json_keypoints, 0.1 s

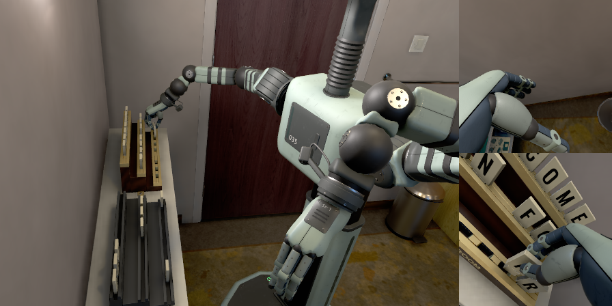R 292 -676 97, 3 -1 -100, 94 -34 3, 3, tips 12 30 104, 21 45 106, 5 47 105, -8 36 47. L 461 341 434, 0 0 -100, -96 -29 0, 81, tips 13 10 103, 18 -89 104, 3 -89 105, -11 -90 102. Base. Camera 767 573 862, -48 -68 -55, -85 52 10
{"right": {"points": [288.6, -675.5, 216.9, 281.0, -672.3, 96.7, 303.0, -680.2, 97.3], "thumb": [12.4, 30.2, 104.0], "index": [20.8, 45.1, 105.5], "middle": [5.0, 47.4, 104.9], "ring": [-8.2, 35.9, 46.7]}, "left": {"points": [460.8, 341.0, 553.6, 412.6, 326.3, 433.7, 508.9, 355.4, 433.6], "thumb": [12.6, 10.3, 103.3], "index": [17.7, -89.0, 104.3], "middle": [3.4, -89.5, 105.3], "ring": [-10.6, -90.1, 102.1]}, "base": [0.0, 0.0, 0.000]}

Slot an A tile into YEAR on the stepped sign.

{"right": {"points": [288.4, -674.3, 216.8, 282.4, -671.6, 96.6, 301.2, -678.4, 97.1], "thumb": [13.6, 41.8, 99.9], "index": [19.1, 38.9, 103.7], "middle": [5.1, 41.9, 102.9], "ring": [-8.2, 35.9, 46.6]}, "left": {"points": [460.9, 340.9, 553.6, 412.7, 326.2, 433.7, 509.0, 355.3, 433.6]}}
